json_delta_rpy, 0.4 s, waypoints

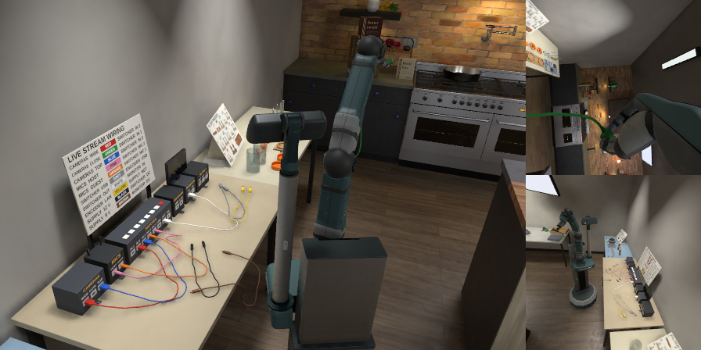R 398 -217 1693, 38 -70 -61, 89 9 46, 8, tips 15 31 124, 16 62 126, 7 45 62. Base. Camera -1071 341 2043, 88 -8 -48, -8 -100 3

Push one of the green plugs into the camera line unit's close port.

{"arm": {"position": {"x": -1.1, "y": -0.3, "z": 0.2}, "rotation": {"roll": 0.0, "pitch": 0.0, "yaw": -0.1}, "grip": 0.00, "thumb": {"thumb_x": 0.8, "thumb_y": 11.0, "thumb_z": -3.1}, "index": {"index_x": 1.0, "index_y": -11.6, "index_z": -4.4}, "middle": {"middle_x": 0.0, "middle_y": 0.1, "middle_z": 0.0}}, "base": {"forward": 9.3, "left": -0.1, "turn_left": -1.1}}
